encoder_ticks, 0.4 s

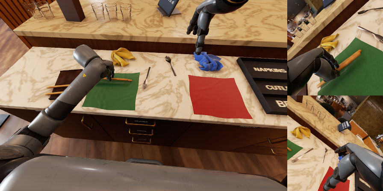R joints 68 67 -29 112 -109 101 -129, 504 -136 317, 0 0 -100, 100 0 0, 96, tips 17 -13 122, 29 106 123, 6 107 125, -18 107 121. L joints 16 41 -20 119 28 -86 35, 557 231 50, -7 1 -100, -100 5 7, 6, tips 17 -34 124, 24 -57 125, 6 -56 125, -13 -53 121. Torso joints 706. Base. Head 5 56. Camera 121 6 529, 56 5 -83, 8 -100 0
2825,2808,1722,3327,808,3192,581,96,17,-13,122,29,106,123,6,107,125,-18,107,121,2228,2511,1818,3406,2364,1075,2448,6,17,-34,124,24,-57,125,6,-56,125,-13,-53,121,706,0,0,2048,2102,2683

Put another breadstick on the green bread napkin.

2825,2808,1722,3327,809,3191,581,96,17,-13,122,29,106,124,6,107,125,-18,107,121,2242,2494,1789,3399,2347,1073,2461,0,17,-41,122,24,-53,124,6,-54,124,-13,-52,120,706,0,0,2048,2102,2683
